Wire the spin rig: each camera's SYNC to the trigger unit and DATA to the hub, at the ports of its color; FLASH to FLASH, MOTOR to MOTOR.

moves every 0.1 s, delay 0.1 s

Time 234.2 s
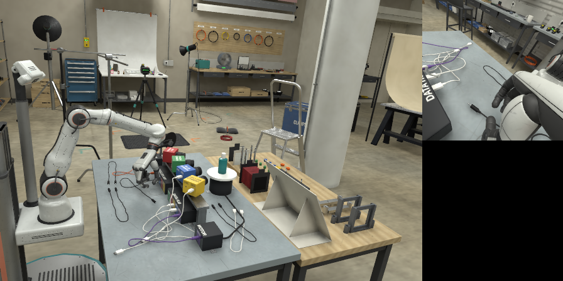C518 R438693625525596485430508429010t524544655i525590657m509561605r486557594l470555584e354603618

R503508490498510500500
R501503495
R500501498
hold
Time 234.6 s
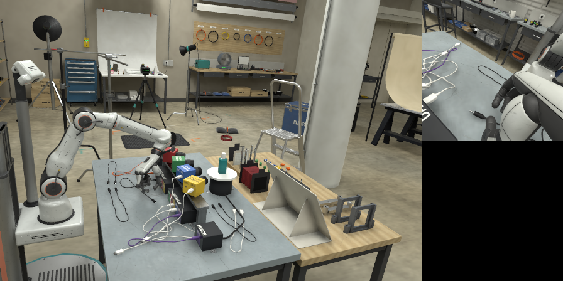C518 R439697622523595479421506438010t524544655i525590657m509561605r486557594l470555584e358605618

R499499499
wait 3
R499499500
hold
hold
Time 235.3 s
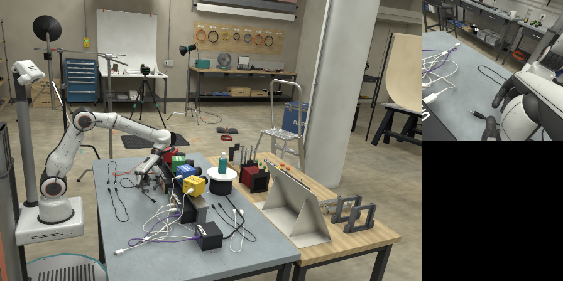C518 R439696622523595480422506438010t524544655i525590657m509561605r486557594l470555584e358604618

hold
R503506495
R507512490
R508517488
R507517490
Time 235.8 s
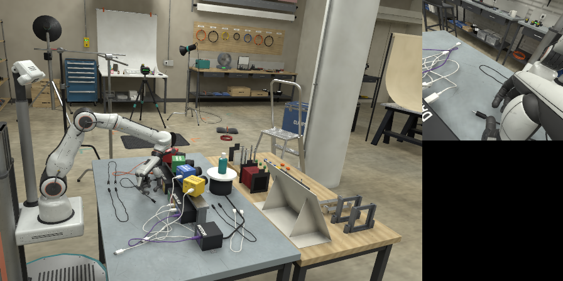C518 R441700619523595479422506438010t524544655i525590657m509561605r486557594l470555584e360606618

R505515493
R502511497
R500509500
R499508500
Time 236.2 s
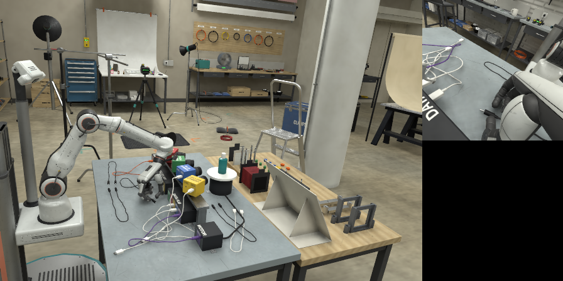C518 R443707617523595479422506438010t524544655i525590657m509561605r486557594l470555584e363607619

hold
R499500499
hold
hold
Rt500505500i501495500
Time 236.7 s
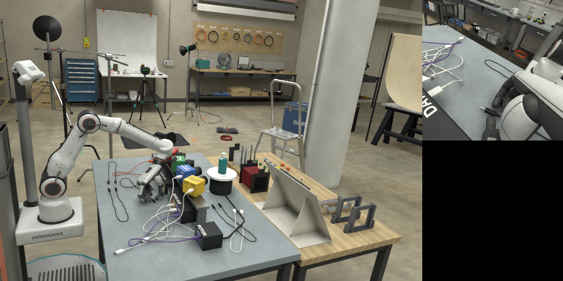C518 R443708617523595479422506438010t524544655i525589657m509561605r486557594l470555584e363607619

hold
Ri501495500
Rt500503500i500495500
Ri500495500
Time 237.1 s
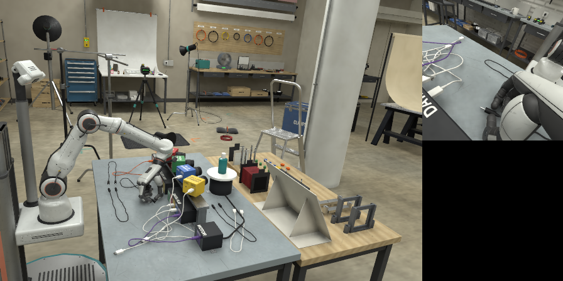C518 R443708617523595480422506438002t524549655i526584657m509561605r486557594l470555584e363607619

Rt500503500i500495500
Rt500504500i501494500
Rt500504500i501494500
Rt500500499i500498499
